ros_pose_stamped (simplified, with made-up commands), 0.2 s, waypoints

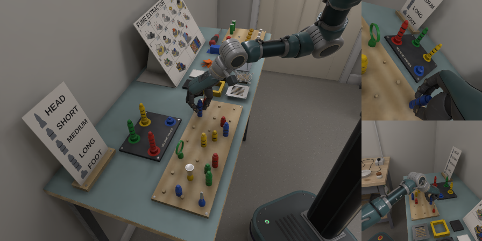R 358 -348 872, 0 -1 -100, 94 -33 0, 11, tips 15 34 124, 24 59 125, 6 60 125, -10 40 59, -21 39 54. Base. Camera 639 293 1487, -22 -69 -69, -93 36 -7
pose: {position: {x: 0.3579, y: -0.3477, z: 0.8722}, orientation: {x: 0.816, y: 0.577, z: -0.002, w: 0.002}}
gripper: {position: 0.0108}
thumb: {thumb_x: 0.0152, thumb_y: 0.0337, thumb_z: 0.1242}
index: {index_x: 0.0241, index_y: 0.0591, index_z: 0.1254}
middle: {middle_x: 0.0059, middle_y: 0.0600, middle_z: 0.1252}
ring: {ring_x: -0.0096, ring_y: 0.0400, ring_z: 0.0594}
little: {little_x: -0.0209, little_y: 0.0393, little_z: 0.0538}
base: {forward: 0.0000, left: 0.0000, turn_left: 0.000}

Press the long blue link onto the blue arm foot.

pose: {position: {x: 0.3672, y: -0.3490, z: 0.8959}, orientation: {x: 0.816, y: 0.577, z: -0.002, w: 0.003}}
gripper: {position: 0.0000}
thumb: {thumb_x: 0.0172, thumb_y: 0.0477, thumb_z: 0.1192}
index: {index_x: 0.0228, index_y: 0.0524, index_z: 0.1233}
middle: {middle_x: 0.0063, middle_y: 0.0533, middle_z: 0.1226}
ring: {ring_x: -0.0097, ring_y: 0.0411, ring_z: 0.0573}
little: {little_x: -0.0209, little_y: 0.0403, little_z: 0.0525}
base: {forward: 0.0001, left: 0.0000, turn_left: 0.000}
